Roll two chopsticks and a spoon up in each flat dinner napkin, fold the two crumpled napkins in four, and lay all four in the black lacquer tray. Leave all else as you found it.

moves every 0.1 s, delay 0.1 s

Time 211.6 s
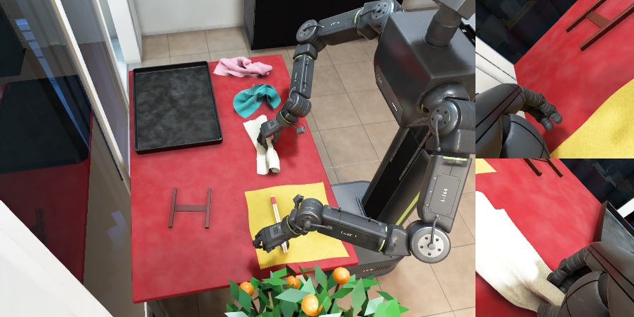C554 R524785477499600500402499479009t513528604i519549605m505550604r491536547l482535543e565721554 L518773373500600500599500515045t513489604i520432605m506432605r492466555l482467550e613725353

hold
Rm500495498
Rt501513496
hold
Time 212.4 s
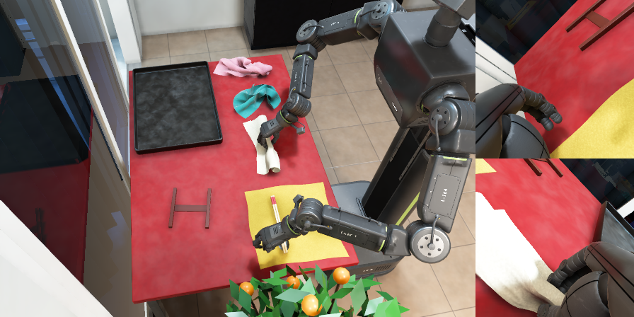C554 R524784477499600500402499479009t513528604i519548605m505550604r491536547l482535543e565721554 L518773373500600500599500515045t513489604i520432605m506432605r492466555l482467550e613725353

Ri499493498
Rm499494498
hold
hold
hold
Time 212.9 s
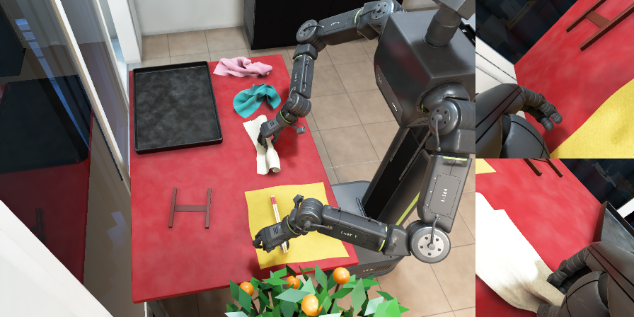C554 R524784477499600500402499479009t513528604i519548605m505550604r491536547l482535543e565721554 L518773373500600500599500515045t513489604i520432605m506432605r492466555l482467550e613725353

hold
hold
hold
hold
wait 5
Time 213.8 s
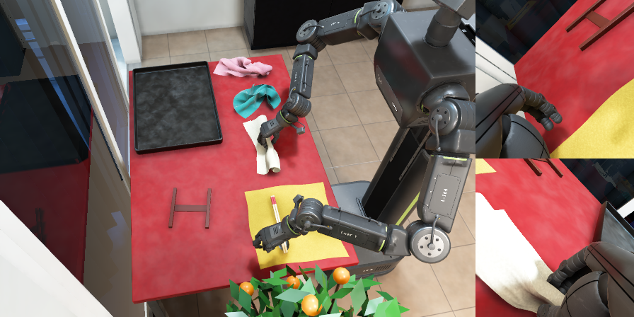C554 R524784477499600500402499479009t513528604i519548605m505549604r491536547l482535543e565721554 L518773373500600500599500515045t513489604i520432605m506432605r492466555l482467550e613725353

hold
hold
hold
hold
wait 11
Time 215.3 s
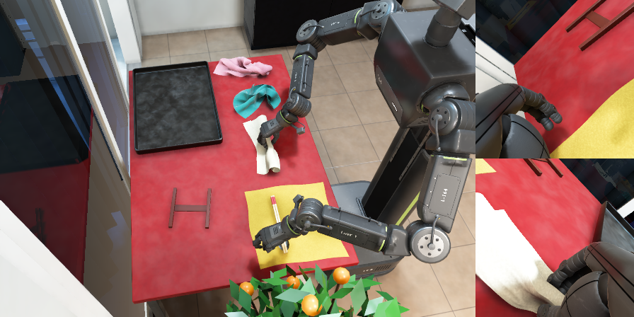C554 R524784477499600500402499479009t513528604i519548605m505549604r491536547l482535543e565721554 L518773373500600500599500515045t513489604i520432605m506432605r492466555l482467550e613725353

hold
hold
hold
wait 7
R502497501500500500500
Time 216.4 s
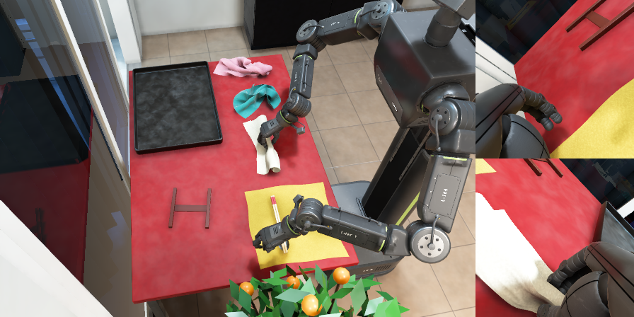C554 R524784477499600500402499479008t513528604i519548605m505549604r491536547l482535543e565721554 L518773373500600500599500515045t513489604i520432605m506432605r492466555l482467550e613725353

R502492501500500501500
R501485501499500503500
R500481500499500504500i499493497
R500479500498500506500t502514496
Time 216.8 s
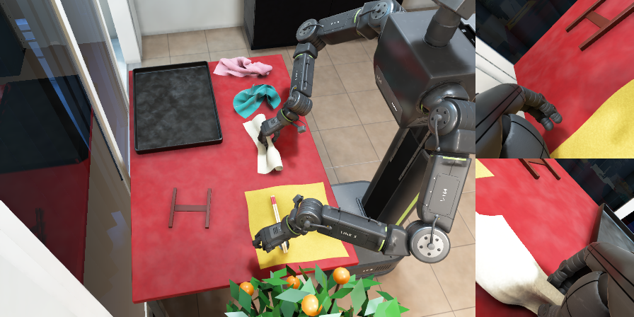C554 R524781477497600499402497479008t512528604i519548605m505549604r491536547l482535543e565720555 L518773373500600500599500515045t513489604i520432605m506432605r492466555l482467550e613725353

R499479499498500508500
R499480499498500511500
R498482498497500513500t502514495i499492498m500494498
R498485497497500513500e503501502
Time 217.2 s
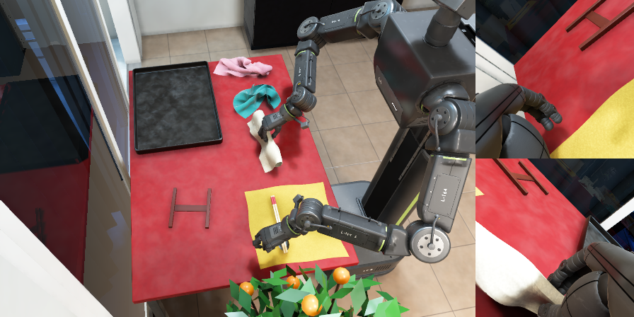C554 R523774477485599497403485479007t512529604i519548605m505549605r491536547l482535543e566719557 L518773373500600500599500515045t513489604i520432605m506432605r492466555l482467550e613725353

R498487497497500513500e503502501
R498489497497500513500t502515495m500493497e503503500
R498490497497500514500i499492497e505505500
R498492497497500514500e505506499
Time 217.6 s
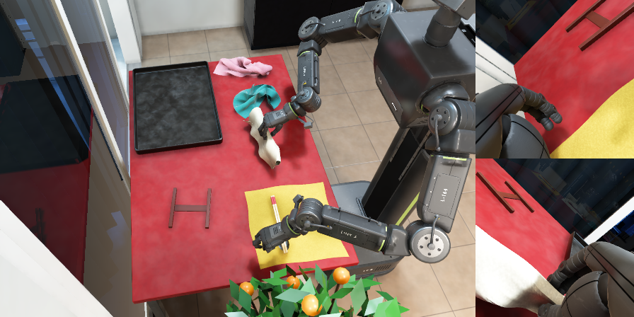C554 R521770476470595494407470480007t512528604i520547605m505549605r491536547l482535543e568720557 L518773373500600500599500515045t513489604i520432605m506432605r492466555l482467550e613725353

R498493496497500514500
R498494496497500514500i498492497
R498494496497500513500
R498495497497500513500m499493497
